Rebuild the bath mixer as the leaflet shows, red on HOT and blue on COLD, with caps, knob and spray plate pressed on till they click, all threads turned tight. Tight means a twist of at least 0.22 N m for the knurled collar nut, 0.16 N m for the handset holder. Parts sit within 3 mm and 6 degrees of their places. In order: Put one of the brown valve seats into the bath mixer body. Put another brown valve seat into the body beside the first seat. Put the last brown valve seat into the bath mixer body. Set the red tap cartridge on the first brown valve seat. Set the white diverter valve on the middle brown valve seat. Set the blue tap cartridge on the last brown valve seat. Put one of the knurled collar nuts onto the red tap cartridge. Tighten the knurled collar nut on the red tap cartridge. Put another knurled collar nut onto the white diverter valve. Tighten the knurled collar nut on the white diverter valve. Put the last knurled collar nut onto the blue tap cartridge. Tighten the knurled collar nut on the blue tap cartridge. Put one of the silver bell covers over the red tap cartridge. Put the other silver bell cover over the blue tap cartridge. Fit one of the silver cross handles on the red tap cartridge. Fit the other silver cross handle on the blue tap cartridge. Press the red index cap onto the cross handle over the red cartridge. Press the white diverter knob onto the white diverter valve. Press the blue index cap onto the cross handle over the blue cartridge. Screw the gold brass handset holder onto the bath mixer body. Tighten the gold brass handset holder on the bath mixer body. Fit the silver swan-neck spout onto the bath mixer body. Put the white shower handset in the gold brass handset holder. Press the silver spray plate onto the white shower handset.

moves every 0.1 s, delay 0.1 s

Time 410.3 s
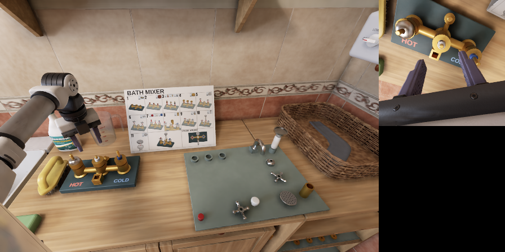C537 R416602359497600504576500566054e423558268 E528537

R560496505502502500500
R560499506502502500500
R560501505502502501500
R560502506502502501500
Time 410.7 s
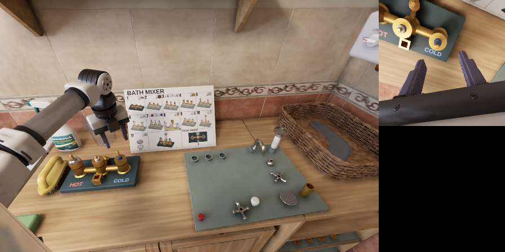C537 R440601361496600506577499564054e424556270 E528537

R559503506502502501500
R559503506502502500500
R559504505502502501500
R560503505
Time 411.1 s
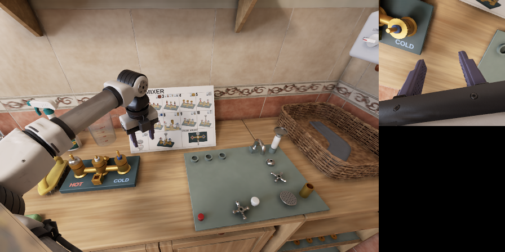C537 R464603363494599509579499562054e427554277 E528537

R560503505502502501500
R559503505502502501500
R559504505502502501500
R559503506502502501500
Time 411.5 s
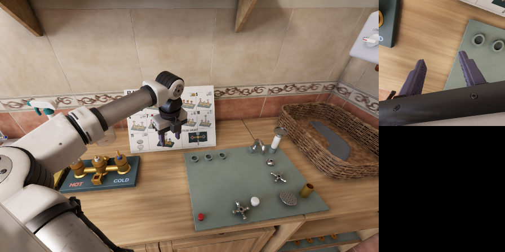C537 R491604365492599512580499560054e434552289 E528537

R559503506502502501500
R560503505502502501500
R560503505502502501500
R559503505502502501500
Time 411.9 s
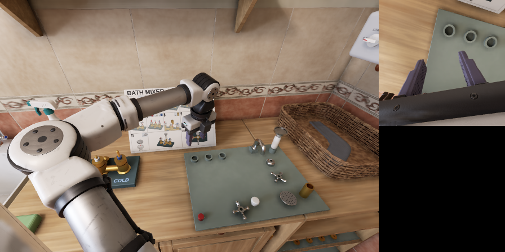C537 R511605367491599514582499558054e446549303 E528537

R559503505502502501500
R559504505502502501500
R559505505502502501500
R559506505502502501500
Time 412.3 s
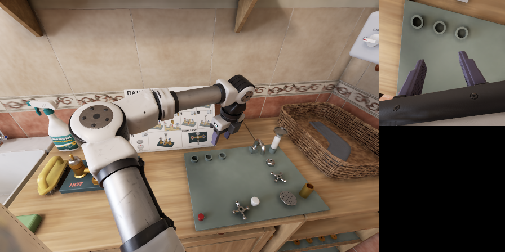C537 R535607369489598517583499555054e462548315 E528537

R559508505502501501500
R559510505502501501500
R558512505502502501500
R557514505502502501500
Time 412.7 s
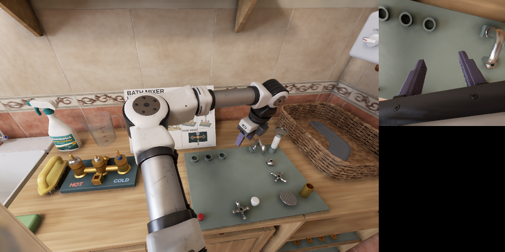C537 R561611371488597520584500554054e482550325 E528537

R555516505502502501500
R552520504502502501500
R547524504502502501500
R541531504502501501500
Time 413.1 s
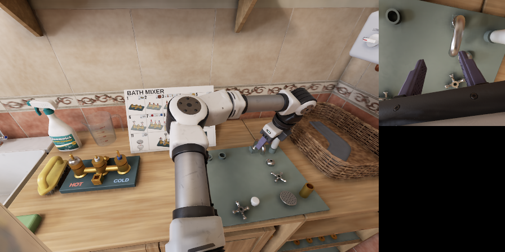C537 R581620373486597522586500552054e502555331 E528537

R534535503502501501500
R522535502
R512529501
R504517501
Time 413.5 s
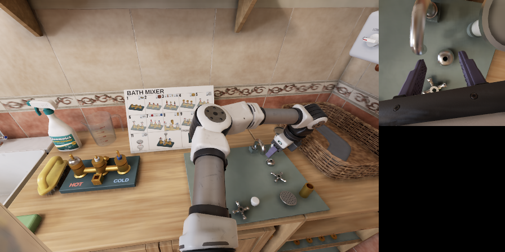C537 R590633374485596523586501551054e513562333 E528537

hold
hold
hold
hold
R500506498
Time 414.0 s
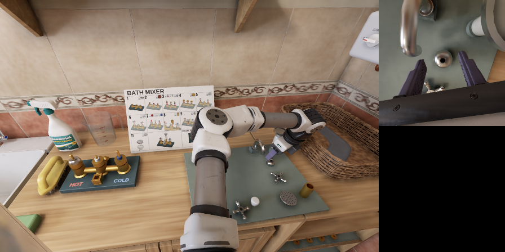C537 R590633374486596523586500551054e513563333 E528537

R501513497
R501520496
R501521497
R500519498
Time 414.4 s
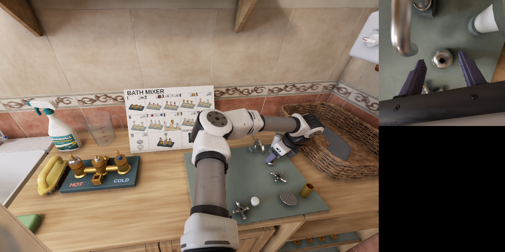C537 R590640373486596523586500551054e513566333 E528537

R500513499
R500507500
hold
hold
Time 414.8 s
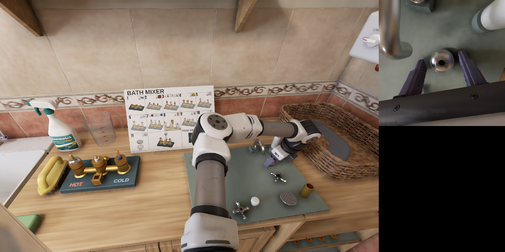C537 R590643373486596523586500551054e513568334 E528537

R500500500500500500460
R500500500500500500460
R500500500500500500460
hold
R500500500500500500460
R500500500500500500464
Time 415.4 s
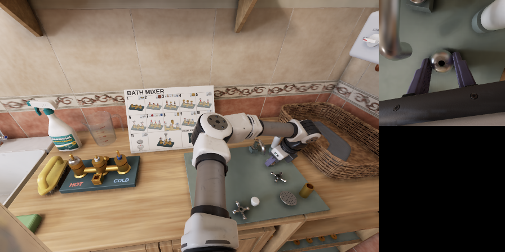C537 R590643373486596523586500551034e513568334 E528537

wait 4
R500488500
R500474500
R500457500
R498448500
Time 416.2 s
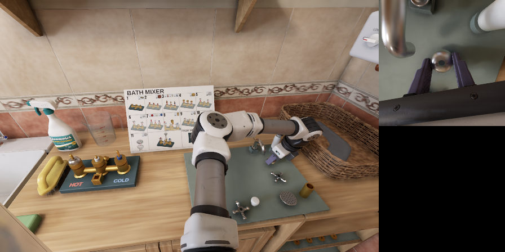C537 R590637373486596524586500551034e513563333 E528537

R491444499
R481447498
R466456498
R454466498500500500500
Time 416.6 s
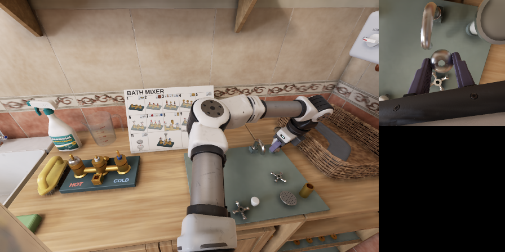C537 R585615372486596524586500551034e505552330 E528537

R446477497
R443484495e446497490
R441490495e444509490
R440494496
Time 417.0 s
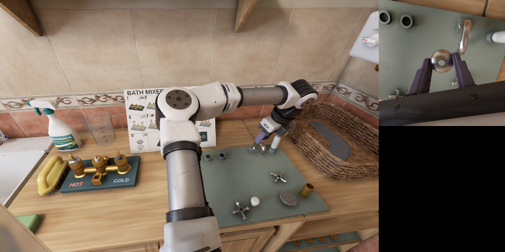C537 R564606371486596524586499551034e483549326 E528537

R440497497
R440498496
R440500496
R440500496
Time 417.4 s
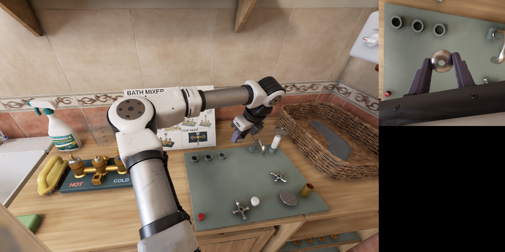C537 R540605369486596524586500551034e463550317 E528537

R440500496
R440500495
R440501495
R440501496
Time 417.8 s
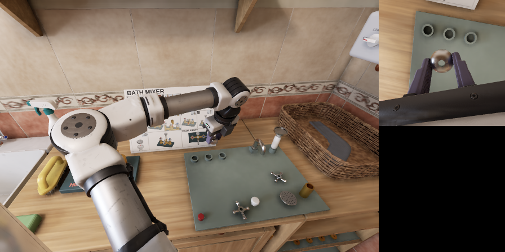C537 R516605367486596524586500551034e445551303 E528537

R440500496
R441500496
R441500495
R440500496
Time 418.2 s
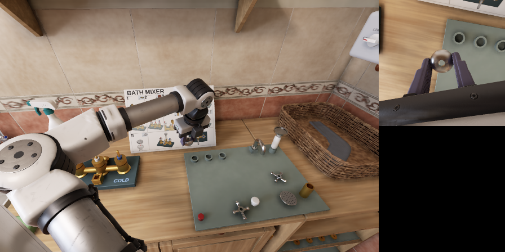C537 R492605365486596524586500551034e433554288 E528537

R440500496
R440500496
R440500495
R440500495e486512469
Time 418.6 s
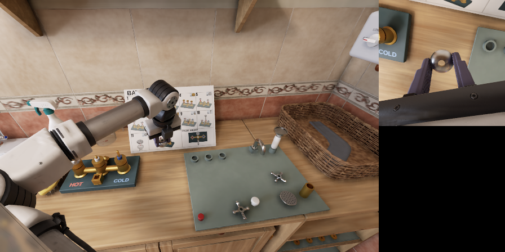C537 R468605364486596524586500551034e425557273 E528537

R440500495
R441501496
R441502496
R445505496
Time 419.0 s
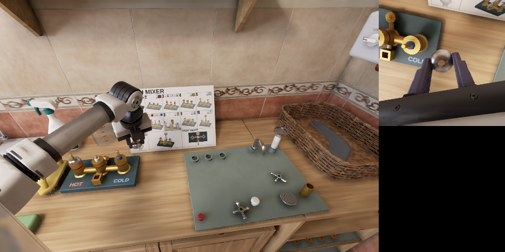C537 R445605362487596524586499551034e421561263 E528537

R461513497
R480519498
R495515499
hold
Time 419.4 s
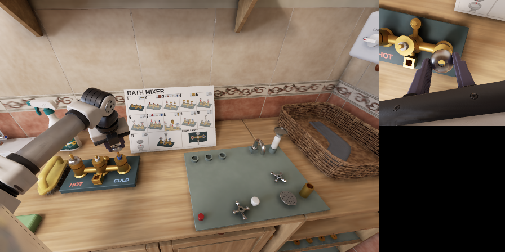C537 R431611361486596524586500551034e420565259 E528537

hold
R500499500
hold
R500501501
R500503501
R500506501
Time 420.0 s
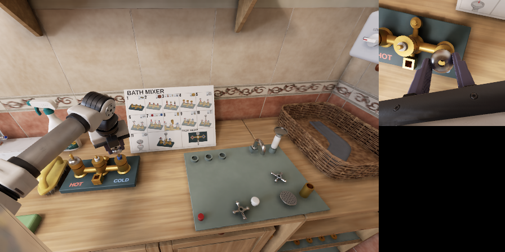C537 R431612361486596524586500551034e420565259 E528537

R500506501
R500506501
R500506501
R499506500
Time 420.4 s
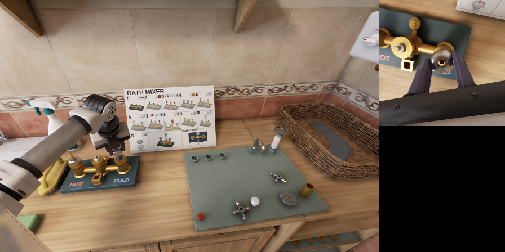C537 R431614361486596524586500551034e419566259 E528537

R500506500
R500506500
R500506500
R500506500
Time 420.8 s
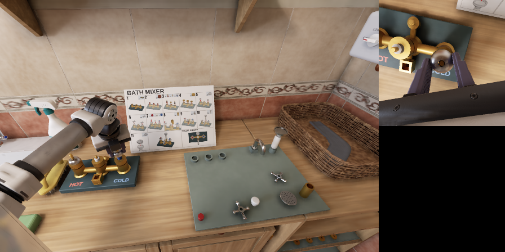C537 R431616362486596524586500551034e419567259 E528537

R500506500
R500506500
R500506500
R500506500
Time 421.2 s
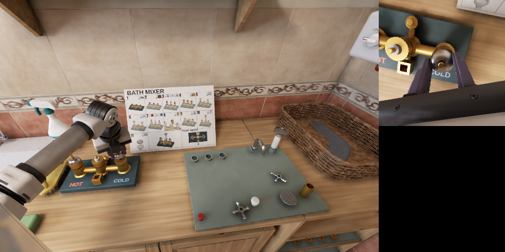C537 R431619362486596524586500551034e419569259 E528537

R500506500
R500506500
hold
hold
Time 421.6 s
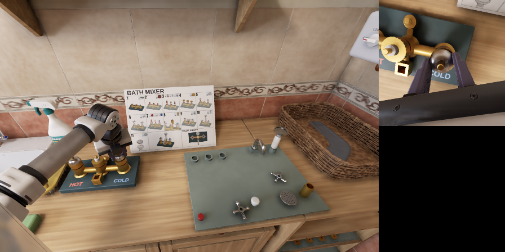C537 R431621362486596524586500551034e419570259 E528537

hold
R500500500500500500510
hold
hold
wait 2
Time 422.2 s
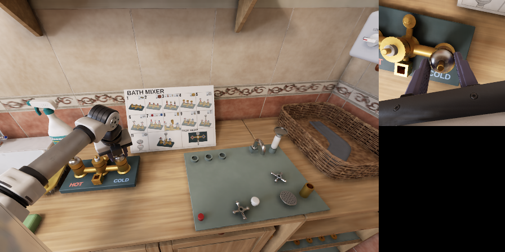C537 R431621362486596524586500551044e419570259 E528537

hold
R500487500
R502475499500500500505
R516469494499498499500
R533474488498496498500
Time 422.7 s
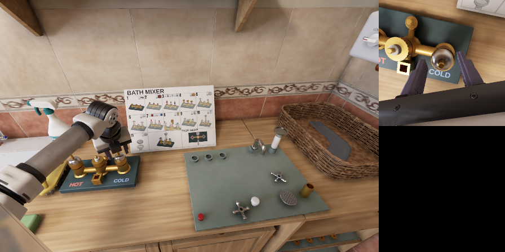C537 R431615361486596524586500551049e420566259 E528537

R547486483498494497500
R554500480498493497500
R557509479497493496500
R558511479497493496500
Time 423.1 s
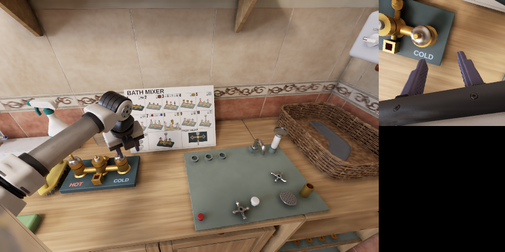C537 R450611354488597520581498558049e420562261 E528537

R558511479497493496500e503502515
R558511479497493496500
R557511479496493496500
R557511479496493496500
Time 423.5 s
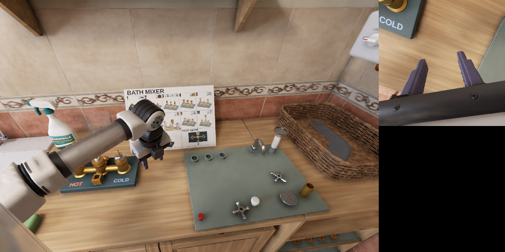C537 R473615346491598516575497566049e422561267 E528537

R557511478497493496500
R558511478497493496500
R558511479497493497500
R558511479496493497500
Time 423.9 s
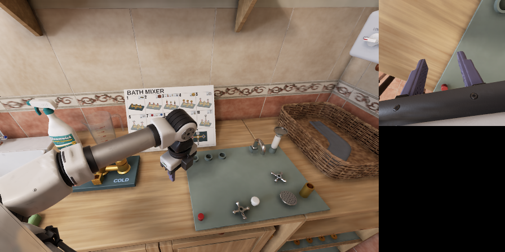C537 R499620336494599510567497574049e427560280 E528537

R557511479497493497500
R557511479497493497500
R557511479497493497500
R558511479496493497500
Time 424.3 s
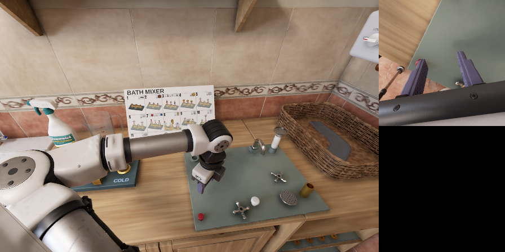C537 R519624329496600506560498580049e437559297 E528537

R557512479496493497500
R553513480497494497500
R538517485498495498500
R522519492
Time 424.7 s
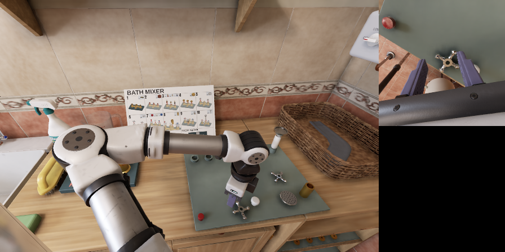C537 R540629321499600501553500585049e452560313 E528537

R508514497499499499500
hold
hold
hold
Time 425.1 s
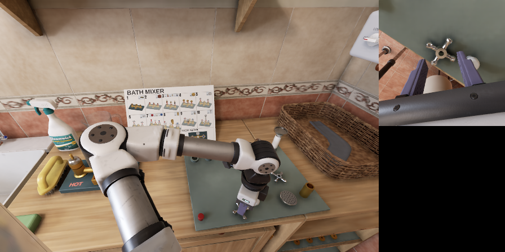C537 R544634319500600500551500586049e454562315 E528537

hold
R500512500
R499523500
R499526500
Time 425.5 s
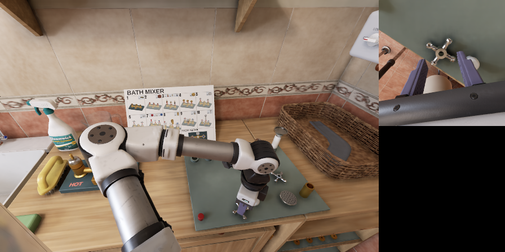C537 R544638319500600500551500586049e454564316 E528537

R500521501
R500512500
hold
hold
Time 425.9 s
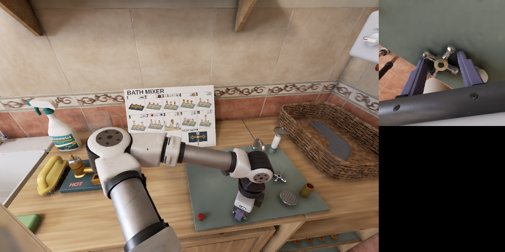C537 R543643319500600500551500586049e455567316 E528537

R500500500500500500460
R500500500500500500460
R500500500500500500460
hold
R500500500500500500460
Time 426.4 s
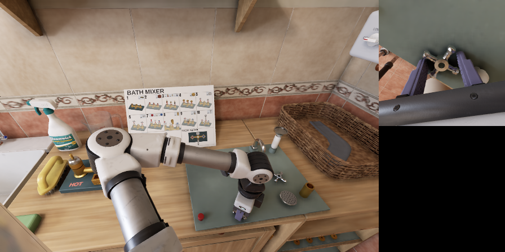C537 R543643319500600500551500586034e455567316 E528537

hold
hold
hold
R499489501
R496476501
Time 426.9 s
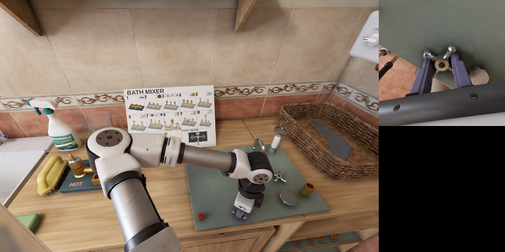C537 R543642319500600500551500586030e455566316 E528537

R485464504
R472461506500501500500
R460464510e464489464
R453471511500501500500
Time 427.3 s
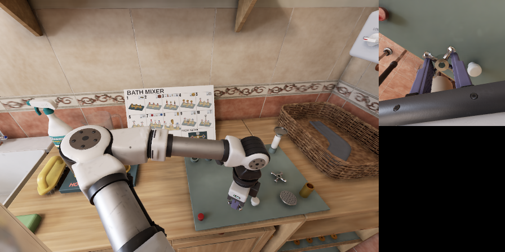C537 R531627322500600500552500585030e445560306 E528537

R448478512500501500500
R446483513500502501500
R445487513
R444490513
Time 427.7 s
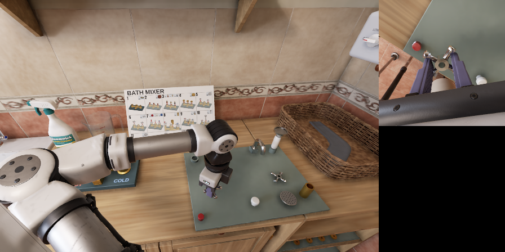C537 R513621327500600500554500584030e431560288 E528537

R444491513500501500500
R444492513
R444493513500502501500
R444493514
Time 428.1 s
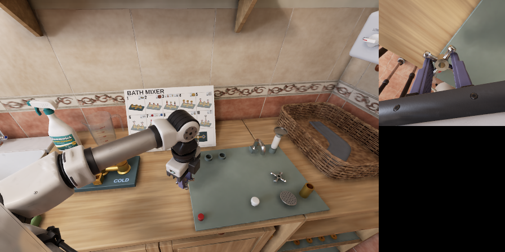C537 R490618332501600500555500583030e423563271 E528537

R444493514500501501500
R444493513500501500500
R444493513
R444493513500502501500
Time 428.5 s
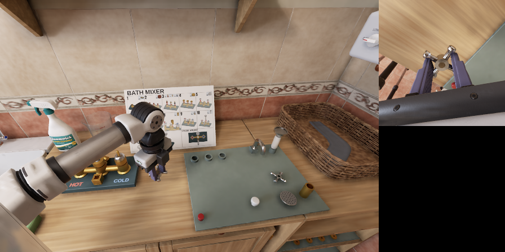C537 R468615337501600500557500582030e420565261 E528537

R444493513
R443493513500501501500
R444493513500501500500
R444493513
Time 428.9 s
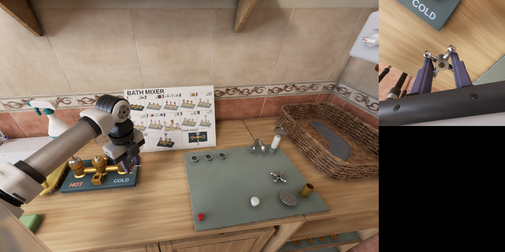C537 R446612343501600500558500581030e419565257 E528537

R444493513500501501500
R444493513500502501500
R444492514
R444492514
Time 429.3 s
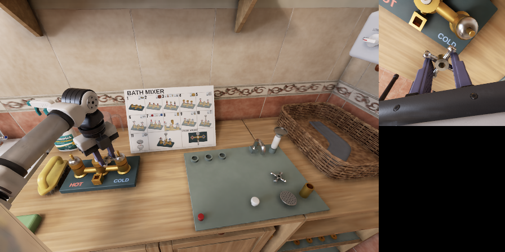C537 R423609348501600499560500580030e419565259 E528537

R444492514501501501500
R445494514
R446496514500502501500
R448499513
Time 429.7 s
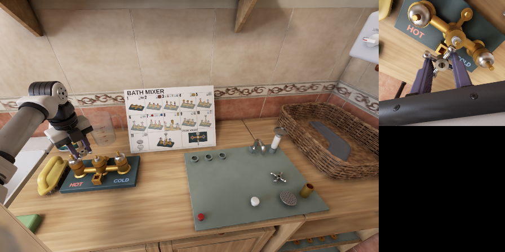C537 R401607353501600500561500579030e421564267 E528537

R460505510
R474511507
R488510504
hold
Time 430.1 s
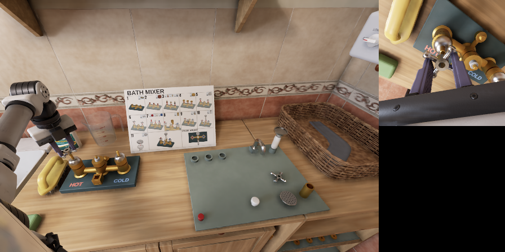C537 R389610356501600499562500579030e423566274 E528537

hold
hold
hold
R501501501500501500500
R501503502
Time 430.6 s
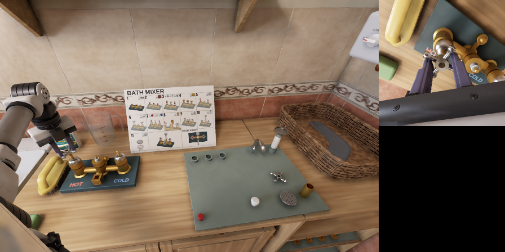C537 R389610356500600500563500578030e423566274 E528537

R501505502500501500500
R501505502500501500500
R501505501
R500506500
